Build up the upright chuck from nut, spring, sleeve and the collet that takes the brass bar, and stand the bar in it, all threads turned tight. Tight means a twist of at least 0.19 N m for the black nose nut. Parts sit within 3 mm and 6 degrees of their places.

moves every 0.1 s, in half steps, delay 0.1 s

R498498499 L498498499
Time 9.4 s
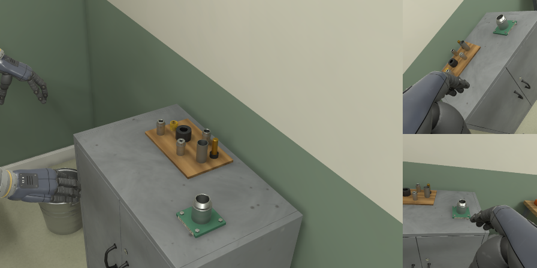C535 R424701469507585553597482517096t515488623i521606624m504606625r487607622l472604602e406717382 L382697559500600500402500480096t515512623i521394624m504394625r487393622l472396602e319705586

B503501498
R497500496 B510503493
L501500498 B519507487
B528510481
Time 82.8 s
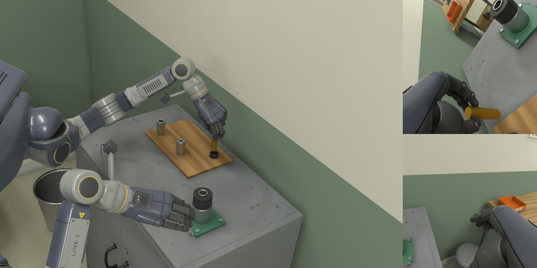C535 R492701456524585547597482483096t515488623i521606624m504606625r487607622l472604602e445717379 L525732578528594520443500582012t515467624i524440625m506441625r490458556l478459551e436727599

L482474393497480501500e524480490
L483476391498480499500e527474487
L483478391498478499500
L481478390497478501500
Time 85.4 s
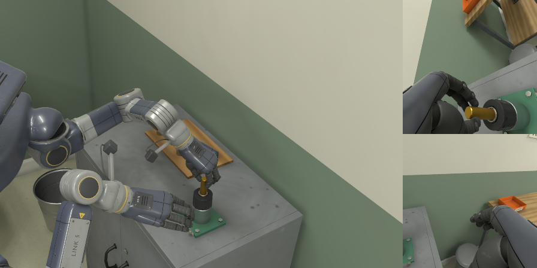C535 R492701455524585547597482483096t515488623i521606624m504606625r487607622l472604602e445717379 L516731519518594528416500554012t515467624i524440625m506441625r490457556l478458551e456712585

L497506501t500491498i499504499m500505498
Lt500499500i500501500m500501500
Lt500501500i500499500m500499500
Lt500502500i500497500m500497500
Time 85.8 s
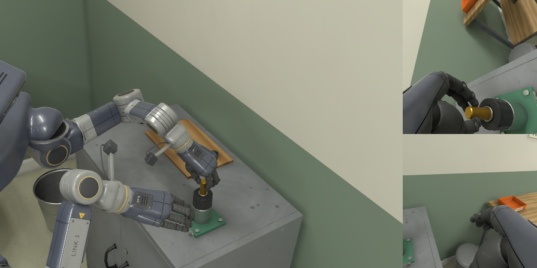C535 R492701455524585547597482483096t515488623i521606624m504606625r487607622l472604602e445717379 L516733519518594528416500554013t515468624i524439625m506441625r490457556l478458551e456713586

Lt500503500i500496500m500496500
Lt500506500i500493500m500491500r500501501l500501501
Lt500514500i500486500m500484500r500501502l500500503
L498498499t500521500i500479500m500478500r500502506l501502505
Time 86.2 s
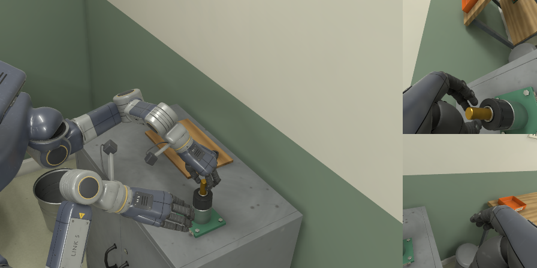C535 R492701455524585547597482483096t515488623i521606624m504606625r487607622l472604602e445717379 L516733519518594528416500554022t515472624i524435625m506436625r490457556l478458551e456713586

Lt500520500i500480500m500480500r500501504l500501503
L497498501r500501507l501502505
Lr500501505
Ll501501503
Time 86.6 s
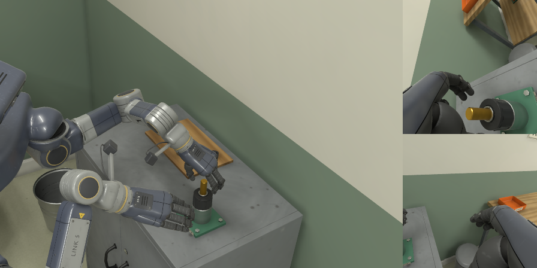C535 R492701455524585547597482483096t515488623i521606624m504606625r487607622l472604602e445717379 L516733519518594528416500554068t515495624i524412625m506412626r490459563l478461557e456713586

Lt500501500l500500502
Lr500500501
Lt500498500i499501500m500501500
L498500499499498502500
L498502499496494503500
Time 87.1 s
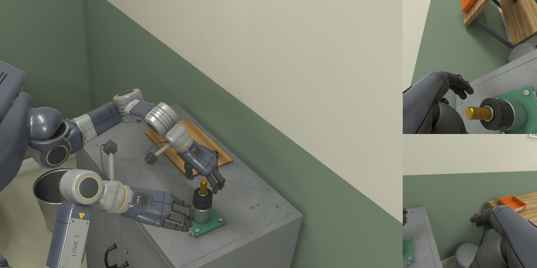C535 R492701455524585547597482483096t515488623i521606624m504606625r487607622l472604602e445717379 L516733519518595528416500554069t515495624i524411625m506411625r490460566l478461560e456713586

L500506500493488505500
L501508503487482507500
L501510503483476507500
L499512502480472508500
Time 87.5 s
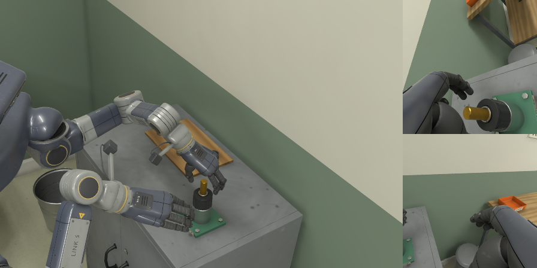C535 R492701455524585547597482483096t515488623i521606624m504606625r487607622l472604602e445717379 L516735519511597522410500544067t515494624i523412625m506412626r490460566l478461560e457714585

L499514502480472508500
L501514503481472506500
L501512503481472506500e500514500
L499512502482476504500e496512503
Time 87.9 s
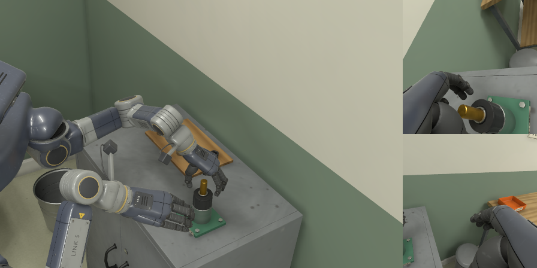C535 R492701455524585547597482483096t515488623i521606624m504606625r487607622l472604602e445717379 L517738519502600509403500524067t515494624i523412625m506412626r490460566l478461560e457718585

L499520502487482502500
L497530501493490501500t500497500i500504500m500503500
L497530501t500489500i500512500m500511500
L498522499t500488500i500513500m500512500
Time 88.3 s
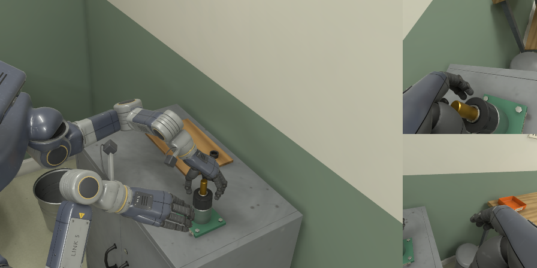C535 R492701455524585547597482483096t515488623i521606624m504606625r487607622l472604602e445717379 L516743519500600500401500513064t515493624i523414625m506413626r490460566l478461560e455722586

L498512499500500500500t500489500i500511500m500512500
Lt501490499i500503500m500502499r500500499l501500499
Lt502475496i499510499m500508497r500500497l501500497
Lt504461490i498517497m500515495
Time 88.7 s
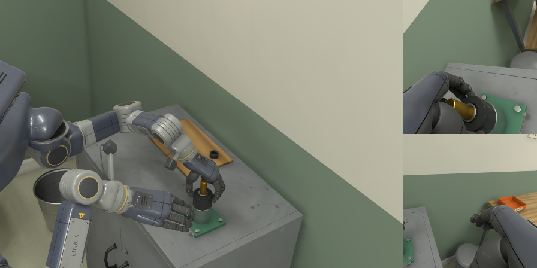C535 R492701455524585547597482483096t515488623i521606624m504606625r487607622l472604602e445717379 L517745519500600500401500513052t515488624i524421625m506421626r490460566l479461559e455724587

Lt504461489i498518496m500516495r500500497
Lt504459488i498522496m500520495r500500497l501500497
hold
Lr500500497
L498502499500502500500t505459487i498522495m500519494r500500497l500500498
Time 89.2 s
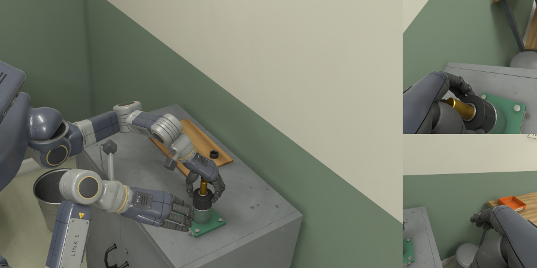C535 R492701455524585547597482483096t515488623i521606624m504606625r487607622l472604602e445717379 L516745520500600500401500513049t514486624i524421625m506422625r490460561l479461555e455725587

L498502499500516500500
L498502499500536500500
L498502499500562500500r499499498l500499498e483522511
L498502499500584500500
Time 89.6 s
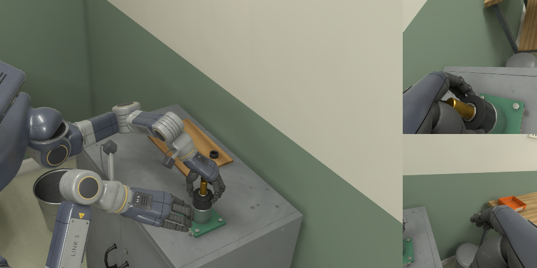C535 R492701455524585547597482483096t515488623i521606624m504606625r487607622l472604602e445717379 L517745520500600500403500525049t515486624i525422625m506422625r491460559l479461553e453726588

L498502499500594500500
L496502498500596500500
L496502498500596500500r500498499l500499499
L496502498500596500500e536494467
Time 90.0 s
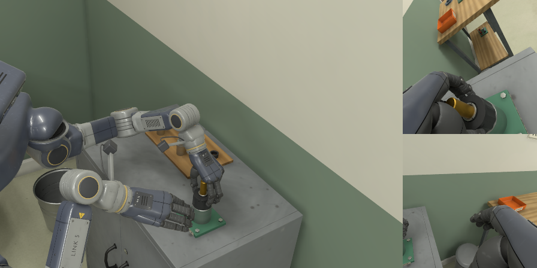C535 R492701455524585547597482483096t515488623i521606624m504606625r487607622l472604602e445717379 L517745520500600501438499578049t516486624i525421625m506422625r490459557l479460552e453731587

L496502498500588500500
L496502498500574500500
L496500498500560500500
L496500500500550500500
